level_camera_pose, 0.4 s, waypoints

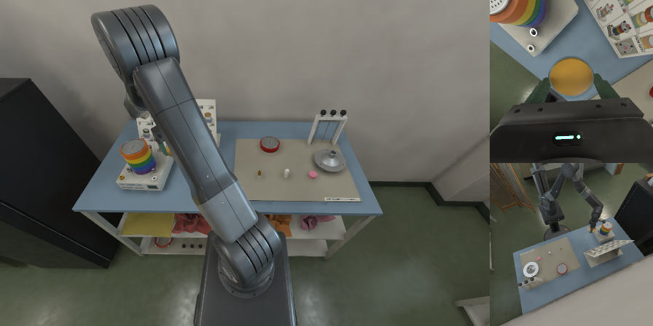R -298 590 601, 1 100 0, 62 0 78, 86. Base. Head 1 49. Camera 1571, 0 76 65, 100 0 0
R426648400501600500562500578086 B500500500 E500500

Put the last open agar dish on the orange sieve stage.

R389640404500600500560500580081 E499500
